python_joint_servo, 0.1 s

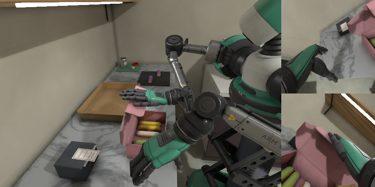R joints 108 34 -119 128 -3 -90 108, 531 -43 157, 74 -4 -67, 67 10 74, 29, tips 55 104 74, 27 144 96, 5 153 102, -18 144 97, -40 123 85. L joints 91 76 -71 126 65 -78 54, 484 257 184, 1 0 -100, -100 -5 -1, 96, tips 15 12 123, 21 -106 124, 4 -106 125, -13 -107 122, -28 -104 102. Torso joints 223. Base. Camera 523 535 564, -2 -88 -48, -100 5 -5
right.servo_j([1.889, 0.585, -2.084, 2.230, -0.052, -1.568, 1.888])
right.gripper.move(0.029)
right.move_thumb(0.055, 0.104, 0.074)
right.move_index(0.027, 0.144, 0.096)
right.move_middle(0.005, 0.153, 0.102)
right.move_ring(-0.018, 0.144, 0.097)
right.move_little(-0.040, 0.123, 0.085)
left.servo_j([1.595, 1.326, -1.247, 2.207, 1.142, -1.357, 0.949])
left.gripper.move(0.096)
left.move_thumb(0.015, 0.012, 0.123)
left.move_index(0.021, -0.106, 0.124)
left.move_middle(0.004, -0.106, 0.125)
left.move_ring(-0.013, -0.107, 0.122)
left.move_little(-0.028, -0.104, 0.102)
torso.move(0.223)
base.move(0.000, 0.000, 0.000)

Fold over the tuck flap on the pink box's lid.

right.servo_j([1.862, 0.559, -2.125, 2.193, -0.155, -1.606, 1.906])
right.gripper.move(0.030)
right.move_thumb(0.057, 0.103, 0.075)
right.move_middle(0.005, 0.152, 0.103)
right.move_ring(-0.018, 0.145, 0.097)
left.servo_j([1.594, 1.324, -1.248, 2.206, 1.142, -1.357, 0.949])
